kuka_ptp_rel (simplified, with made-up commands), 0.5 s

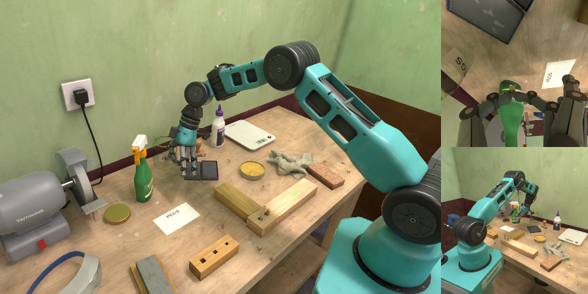R joints 12 56 71 -34 46 -147, 637 1 908, 11 37 -92, -94 33 2, 2, tips 0 -11 107, 19 75 117, 0 6 109, -19 75 117. Camera 148 597 1466, 41 -73 -54, -85 -52 7

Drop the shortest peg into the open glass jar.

PTP_REL {A1 5.06, A2 0.19, A3 -8.88, A4 -6.05, A5 -4.14, A6 19.61}
GRIP(0.0)
